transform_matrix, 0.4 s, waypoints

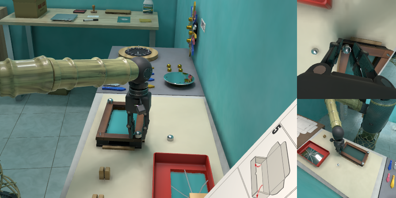R 830 -135 82, 1 0 -100, -99 13 -1, 32. Base. Camera 866 -1093 694, 0 89 -45, 100 2 3
matrix: -0.133 -0.991 0.009 0.830 -0.991 0.133 0.003 -0.135 -0.004 -0.009 -1.000 0.082; gripper: 0.032
base: 0.000 0.000 0.000

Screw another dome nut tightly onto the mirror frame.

matrix: 0.664 -0.747 0.010 0.830 -0.747 -0.664 0.002 -0.135 0.005 -0.009 -1.000 0.081
base: 0.000 0.000 -0.001
